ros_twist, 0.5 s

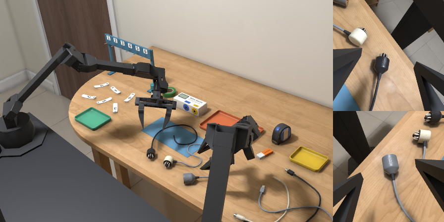R 420 -122 104, -47 55 -70, 63 76 17, 66. L 424 127 111, -61 -43 -67, -68 71 17, 66. Camera -359 -907 1051, 53 64 -56, 73 -68 -8

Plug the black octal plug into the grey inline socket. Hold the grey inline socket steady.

right_twist: {linear: {x: -0.012, y: 0.020, z: -0.048}, angular: {x: -0.03, y: -0.08, z: -0.03}}
right_gripper: {position: 0.059}
left_twist: {linear: {x: -0.008, y: 0.007, z: -0.057}, angular: {x: 0.09, y: -0.07, z: 0.01}}
left_gripper: {position: 0.056}
